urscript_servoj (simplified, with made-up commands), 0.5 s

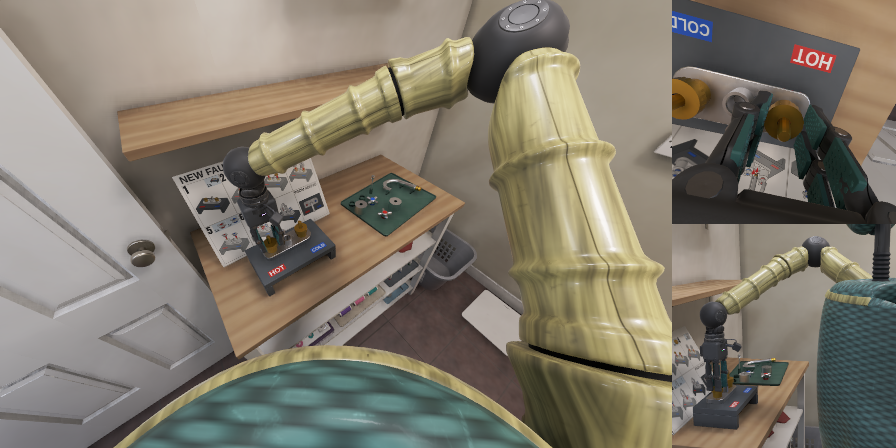R joints 119 4 68 109 -66 -64 57, 537 215 127, -1 0 -100, -59 81 0, 36. Torso joints 586. Base. Head 3 46. Camera 131 2 616, 70 4 -72, 5 -100 0
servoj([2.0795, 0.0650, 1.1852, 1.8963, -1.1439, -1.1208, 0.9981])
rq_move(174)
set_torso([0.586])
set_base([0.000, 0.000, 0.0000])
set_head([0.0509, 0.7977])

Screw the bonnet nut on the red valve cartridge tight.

servoj([2.2296, -0.0104, 1.0447, 1.8977, -0.9801, -0.9526, 2.0235])
rq_move(198)
